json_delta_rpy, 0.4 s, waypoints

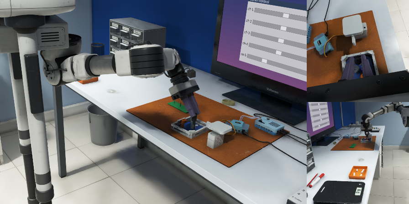R 678 -181 833, 18 -59 -79, -96 -29 -1, 18. Base. Camera -45 -1137 1384, 45 80 -40, 88 -47 5

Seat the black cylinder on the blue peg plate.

{"arm": {"position": {"x": -1.8, "y": -5.8, "z": -12.0}, "rotation": {"roll": -0.3, "pitch": 0.5, "yaw": -2.7}, "grip": 0.00}, "base": {"forward": -0.1, "left": 0.0, "turn_left": 0.0}}
